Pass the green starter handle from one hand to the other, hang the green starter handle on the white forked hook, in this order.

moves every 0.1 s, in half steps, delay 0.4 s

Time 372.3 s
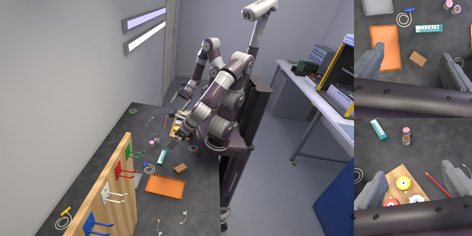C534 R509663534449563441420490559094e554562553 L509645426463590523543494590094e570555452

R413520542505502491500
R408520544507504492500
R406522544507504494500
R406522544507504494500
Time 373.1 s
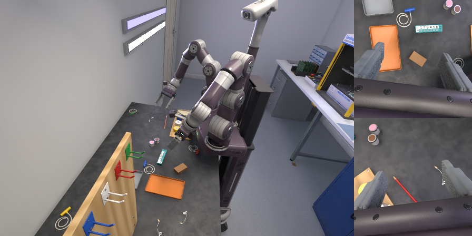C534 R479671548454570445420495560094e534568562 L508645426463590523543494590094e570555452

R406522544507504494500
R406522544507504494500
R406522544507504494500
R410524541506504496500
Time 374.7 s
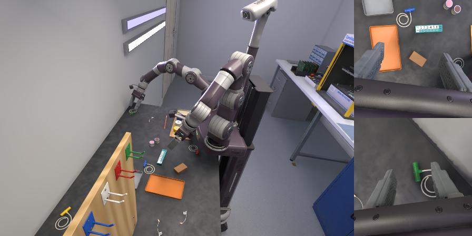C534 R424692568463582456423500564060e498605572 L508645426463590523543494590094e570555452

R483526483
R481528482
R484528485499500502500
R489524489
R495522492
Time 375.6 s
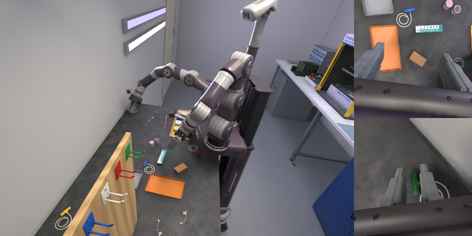C534 R419700564464582456423500564026e494613570 L508645426463590523543494590094e570555452

hold
hold
hold
hold
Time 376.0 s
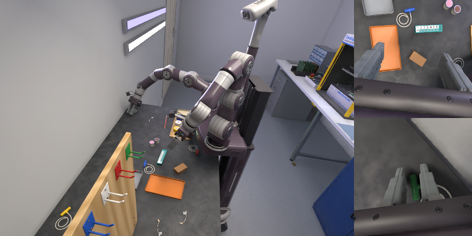C534 R418704563463582456423500564026e493616570 L508645426463590523543494590094e570555452

hold
R503496499
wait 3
R503498499500500500474
hold
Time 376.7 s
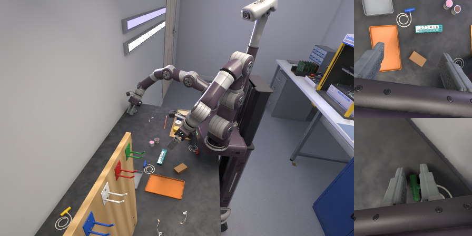C534 R418704563463582456423500564026e493616570 L508645426463590523543494590094e570555452

hold
hold
hold
hold
R500496500 L503498499
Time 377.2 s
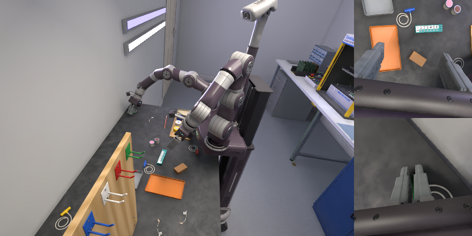C534 R419704563463582456423500564011e493616570 L508645426463590523543494590094e570555452

R500490500e498494499 L503492499e500492500
R503482499e498484499 L503482499e498484499
R503472499e500476500 L503474499e499474497
R502466501e500470500 L503468499e499468497
R500458500e498462499 L503460499e498460499
R503452499e500456500 L500452500e500456500
R501444498e501450498 L502446501e503456503
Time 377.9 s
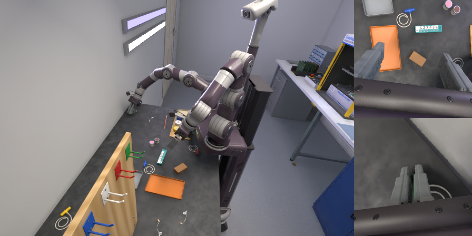C534 R419702563463582456423500564011e493614570 L508644426463590523543494590094e570553452

R503444499e501448498 L503446499e503456503
R503448499e500452500 L503448499e501456503
R502452501e500456500 L503454499e498456499
R503454499e500458500 L503456499e498456499
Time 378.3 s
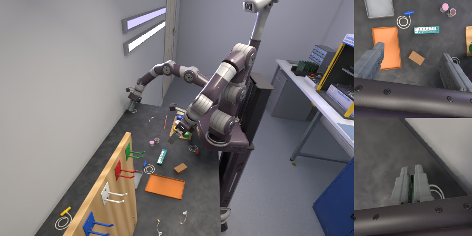C534 R418694563463582456423500564011e493607570 L508636426463590523543494590094e570545453

R503454499e500458500 L503456499e498456499
R501456498e498460499 L503458499e499456497
R503454499e498458499 L503456499e499456497
R503456499e498458499 L502456501e499456497
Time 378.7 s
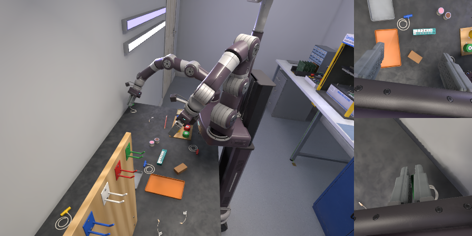C534 R418684563463582456423500564011e493596570 L508625426463590523543495590094e571536453

R502454501e500456500 L502454501e500456500
R502456501e498458499 L503456499e498456499
R503452499e500456500 L503454499e498456499
R503454499e500458500 L501454498e499454497
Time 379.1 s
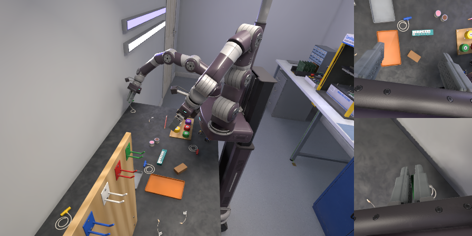C534 R419675563463582456423500564011e493587570 L508616426463590523543494590094e571527453

R501452498e500456500 L503454499e498456499
R501454498e498458499 L503456499e498456499
R503452499e500456500 L503454499e500456500
R503456499e500458500 L503456499e498456499
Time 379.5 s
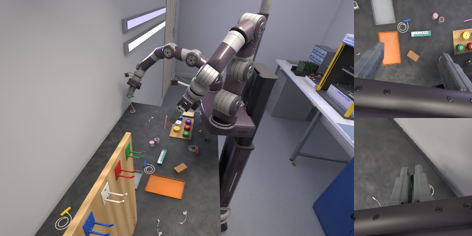C534 R419665563463582456423500564011e493578570 L508607426463590523543494590094e571518453

R502454501e500458500 L503456499e500456500
R503454499e500458500 L503454499e500456500
R503452499e500456500 L503454499e500456500
R503454499e498456499 L503456499e498456499
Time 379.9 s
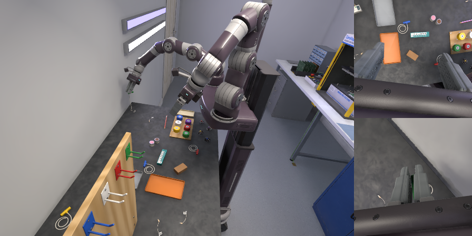C534 R418656563463582456423500564011e493569570 L508598426463590523543494590094e571509453

R503456499e498460499 L503458499e499456497
R502454501e500458500 L503456499e498456499
R503454499e500458500 L503456499e498456499
R503456499e498458499 L503456499e500458500
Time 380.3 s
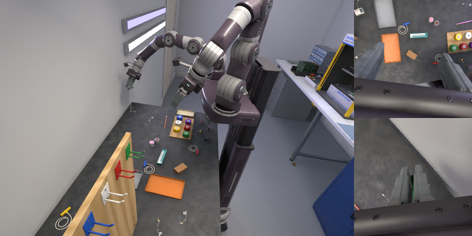C534 R418647563463582456423500564011e493560570 L508588426463590523543495590094e571500453

R503456499e498460499 L503456499e500458500
R503458499e498460499 L503458499e498458499
R503458499e498462499 L503460499e497456497
R503464499e497466501 L503466499e495456496
